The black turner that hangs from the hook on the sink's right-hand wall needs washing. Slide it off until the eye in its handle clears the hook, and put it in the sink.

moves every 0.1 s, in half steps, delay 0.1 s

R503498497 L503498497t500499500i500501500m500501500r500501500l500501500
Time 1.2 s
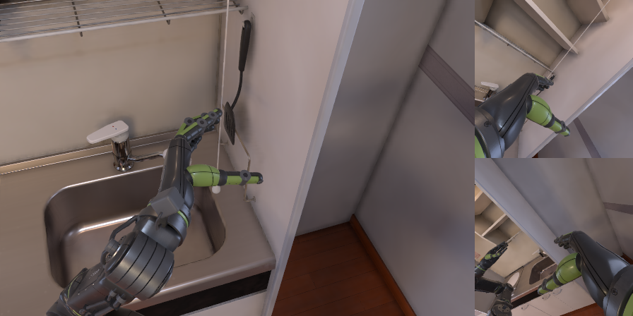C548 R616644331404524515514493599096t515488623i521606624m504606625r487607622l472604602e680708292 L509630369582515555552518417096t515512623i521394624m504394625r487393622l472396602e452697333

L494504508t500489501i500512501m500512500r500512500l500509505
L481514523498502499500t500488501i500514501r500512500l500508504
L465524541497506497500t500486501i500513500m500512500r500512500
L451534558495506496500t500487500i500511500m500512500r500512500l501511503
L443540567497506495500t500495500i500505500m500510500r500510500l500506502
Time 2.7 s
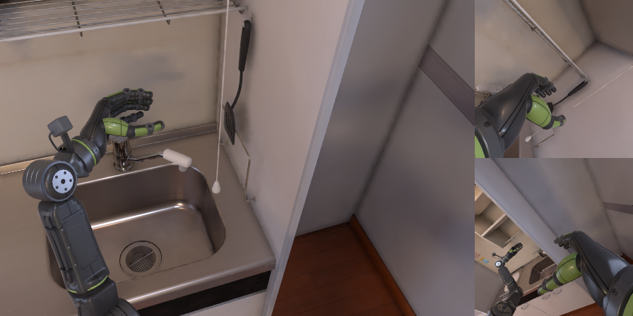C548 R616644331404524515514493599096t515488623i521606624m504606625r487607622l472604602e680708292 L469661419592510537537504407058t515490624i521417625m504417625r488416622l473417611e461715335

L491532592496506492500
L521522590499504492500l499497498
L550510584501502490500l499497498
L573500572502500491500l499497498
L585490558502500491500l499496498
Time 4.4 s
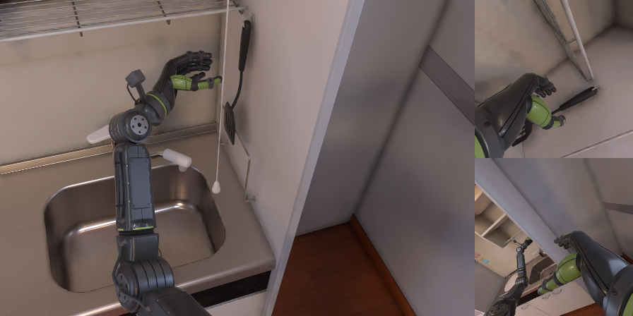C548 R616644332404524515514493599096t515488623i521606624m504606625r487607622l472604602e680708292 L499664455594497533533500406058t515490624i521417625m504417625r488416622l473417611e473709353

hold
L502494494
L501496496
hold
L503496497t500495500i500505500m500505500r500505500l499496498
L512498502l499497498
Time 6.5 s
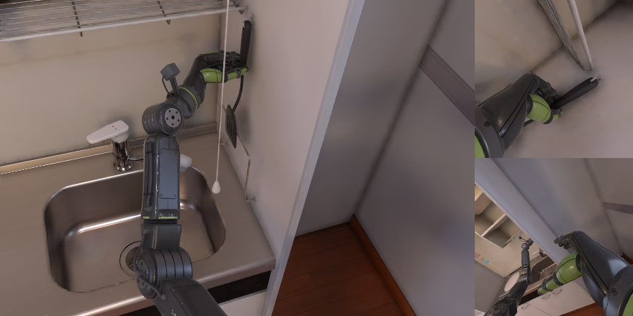C548 R616644331404524515514493599096t515488623i521606624m504606625r487607622l472604602e680708292 L514666462595496533533500405017t515473625i521440626m504441626r488440622l472410609e481709359

Lt501489497i500507498m500502499r500507500
Lt502476492i499513495m500504497l501501500
Lt503467487i499517493m500506495
Lt503469488i499518493m500508496l500501500
L501496496r500504498l500502501
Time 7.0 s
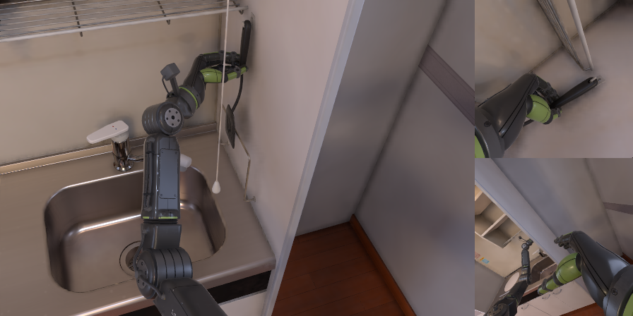C548 R616644332404524515514493599096t515488623i521606624m504606625r487607622l472604602e680708292 L514666462595497533533500405013t515470624i521441626m504442625r488447622l472411609e481709359

L495494493499500507500t503471489m501509496
L489492491496500515500i498519492
L483488489493498520500l501499500
L480486486491498524500
L479484485487500525500
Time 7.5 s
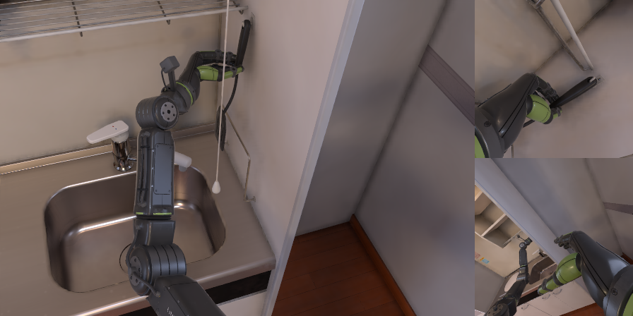C548 R616644332404524515514493599096t515488623i521606624m504606625r487607622l472604602e680708292 L510665461594511533533500406013t515470624i520441626m504442625r487448621l472412610e477703359

L477482484483498527500
L480480480481496529500
L481480479480496527500
L481478479478496526500
L482476477478494526500
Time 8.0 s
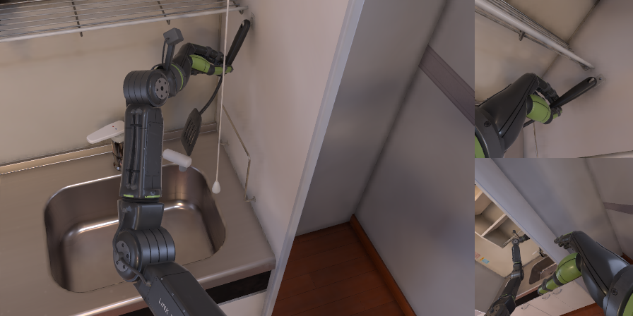C548 R616644331404524515514493599096t515488623i521606624m504606625r487607622l472604602e680708292 L504661456586540530537491407013t515470624i520441626m504442625r487448621l472412610e473690360

L482476477480492527500
L485476480478490526500
L487476481479492525500
L489476483482492524500
L492480485486494520500
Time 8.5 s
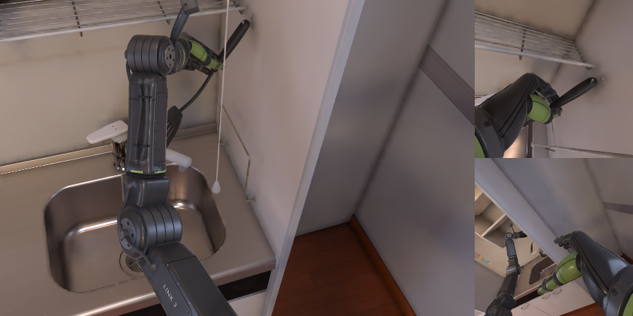C548 R617644332404524515514493599096t515488623i521606624m504606625r487607622l472604602e680708292 L500656452573563527545485412013t515470624i520441626m504442625r487448621l472412610e476679363

L492484488491494514500
L494490492495496506500t501471488r501502499
L497496495
L498498496500500500500
hold
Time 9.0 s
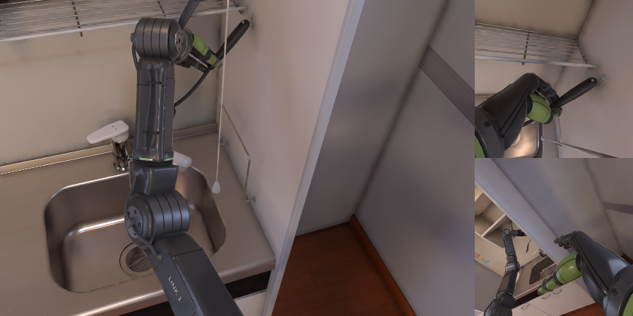C548 R617644332404524515514493599096t515488623i521606624m504606625r487607622l472604602e680708292 L499654451566571525549484415013t515470624i520441626m504442625r488448621l472412610e479672364

hold
L500496497
L501494498
L503494500503500497500
L503494500505500494500
L501494498505498491500
L503494497506498490500
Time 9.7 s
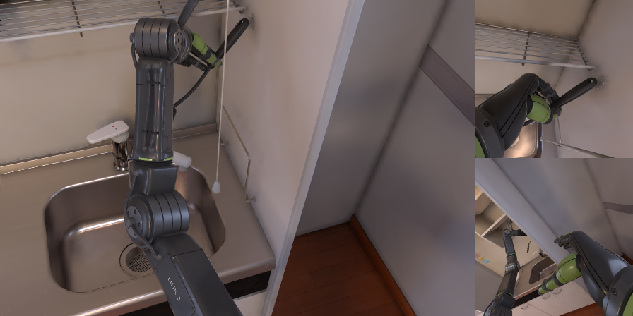C548 R616644331404524515514493599096t515488623i521606624m504606625r487607622l472604602e680708292 L499654451567569526549484414013t515470624i520441626m504442625r488448621l472412610e479672364

L504494495506498490500
L501494496506498490500
L498492496506500492500
L495492493504500495500
L495490493
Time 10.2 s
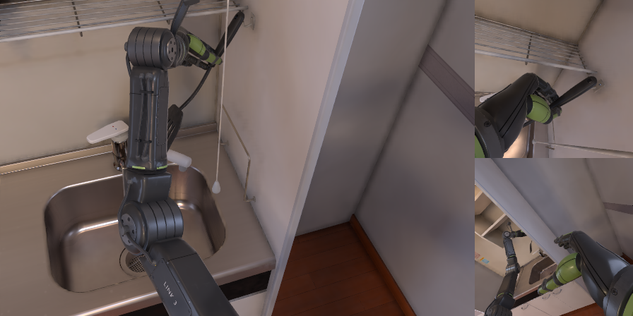C548 R617644332404524515514493599096t515488623i521606624m504606625r487607622l472604602e680708292 L499652451573561531549484414013t514470624i520441626m504442626r488448621l472412610e476676363

L495490493
L497492495500500500500
hold
L501496496
hold
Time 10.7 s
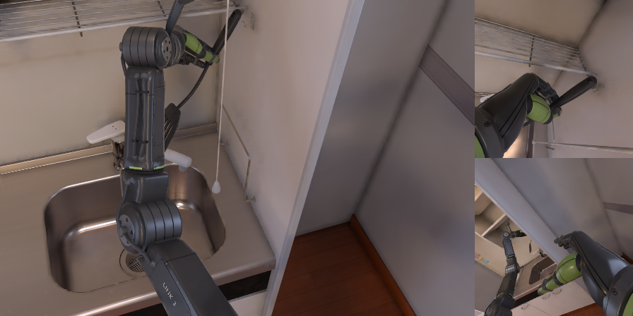C548 R616644332404524515514493599096t515488623i521606624m504606625r487607622l472604602e680708292 L498651451573561531549484415013t515470624i520441626m504442626r488448621l472412610e476675363

L500496494
L489502485
L474510475499502502500
L456518463500504503500
L442524451500506503500
L433536446500508503500e437520445
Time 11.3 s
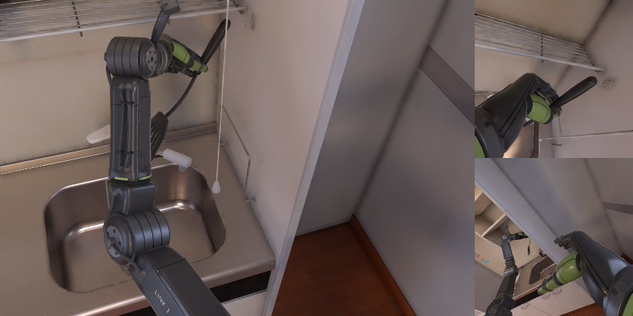C548 R616644332404524515514493599096t515488623i521606624m504606625r487607622l472604602e680708292 L489656444573562529548484413013t514470624i520441626m504442626r488448621l472412610e468680357

L431546445497510503500e430516425
L442558451498512506500t502472489i500520492m500510495r500502499e425496409
L454570459498514506500e422462390
L467580467496514507500e438430390
R503500497 L472586474498514506500e463436422
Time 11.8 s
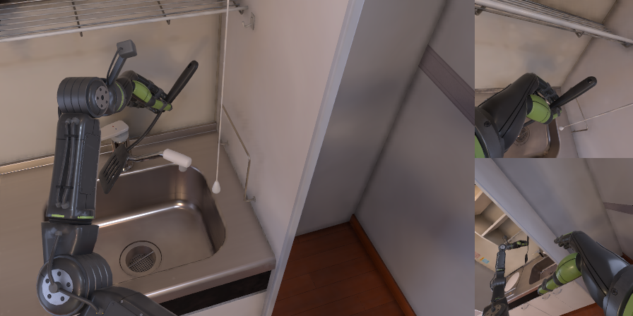C548 R616644331404524515514493599096t515488623i521606624m504606625r487607622l472604602e680708292 L474674432573565520538485409013t514470624i520441626m503442626r488448621l472412610e448673331

L473594480498514506500e483460452
L471598481498514506500e490484471
L473600483496514507500e496494486
L474594484498516506500e498504499
L477596481496516507500e500512503
